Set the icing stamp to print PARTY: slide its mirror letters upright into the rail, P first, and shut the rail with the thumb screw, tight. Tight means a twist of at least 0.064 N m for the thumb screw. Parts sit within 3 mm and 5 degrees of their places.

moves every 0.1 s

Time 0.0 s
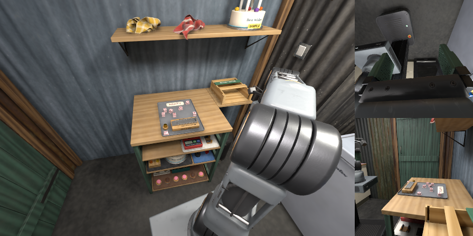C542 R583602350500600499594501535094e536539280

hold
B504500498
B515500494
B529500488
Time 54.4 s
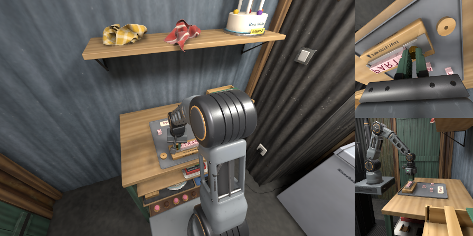C542 R502651359500600500400500491012e522544299

R500503500500496500500
R500503500499523500500
R500503500499546500500
R500503500500556500500
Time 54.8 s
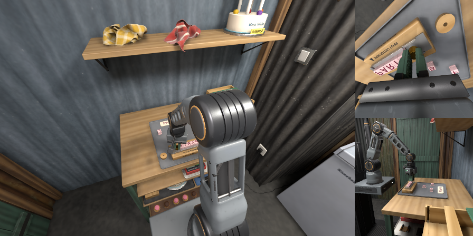C542 R502652359500600500400500508012e522544300

R500503500500558500500
R500503500500559501500
R500503500500559501500
R500503500500558501500
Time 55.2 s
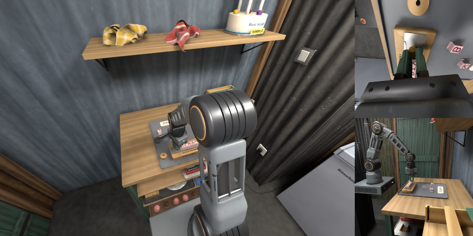C542 R502652359500600500441500581012e522544299

R500503500499558500500
R500503500499559500500
R499503500500559501500
R499503500500558501500
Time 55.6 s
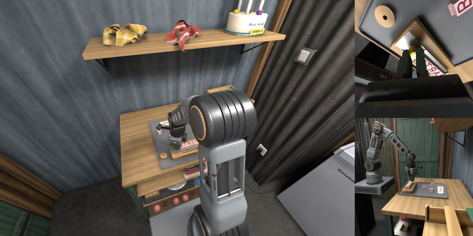C542 R502652359500600500534500594012e522544300

R500503500500558500500
R500503500500558500500
R500503500500558501500
R500503501500558501500
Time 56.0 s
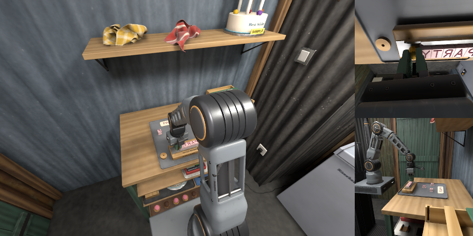C542 R502652359500600500589500545012e522544299

R500503501500558500500
R500503500500559500500
R499503500500559501500
R499503500500559501500
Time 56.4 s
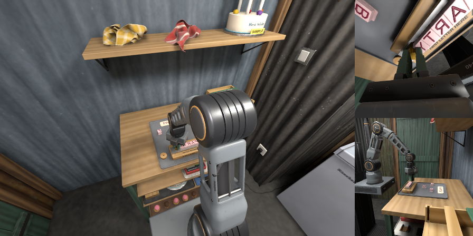C542 R502652359500600500592500460012e522544299

R500503500500558501500
R500503500499558501500
R499503500499558501500
R499503500500559500500
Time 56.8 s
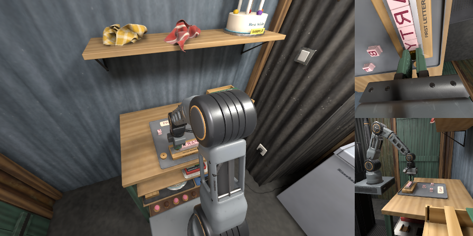C542 R502652359500600500519500402012e522544300

R499503500500558500500
R500503500500558501500
R500503501500557501500
R500503500500552500500
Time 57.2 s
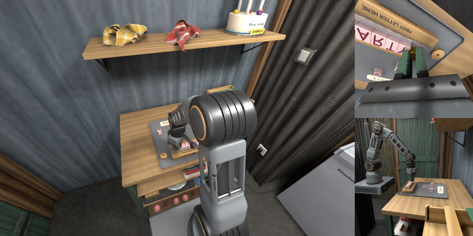C542 R502652359500600500438500421012e522544300

R500503500500543500500
R500503500500525500500
R500503500500510500500
hold
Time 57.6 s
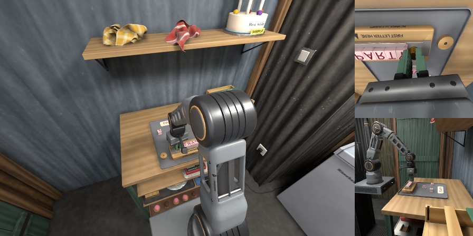C542 R502652359500600500412500452012e522544300

hold
R500501500500498500500
R500499500500491500500
R500498500500473500500
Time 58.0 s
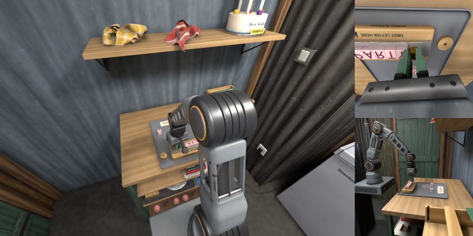C542 R502652359500600500414500449012e522544299

R500499500500454500500
R500500501500445500500
R500500501500444500500
R500500500501444500500
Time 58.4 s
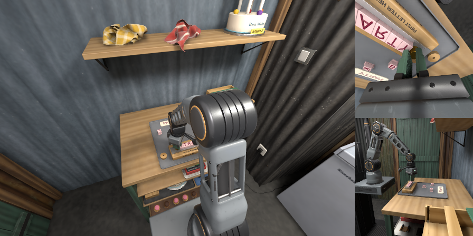C542 R502651359500600500476500403012e522544299

R500500499501444499500
R500500500500443499500
R500500500500443500500
R500500500500444500500
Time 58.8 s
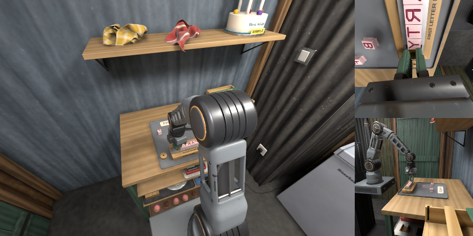C542 R502651359500600500558500418012e522544299

R500500500500444499500
R500500500500443499500
R500500500500443500500
R500500500500443500500
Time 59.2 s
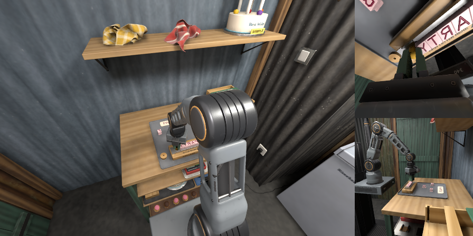C542 R502651359500600500598500480012e522544299

R500500500500444500500
R500500500500444500500
R500500500501443500500
R500500500501443499500
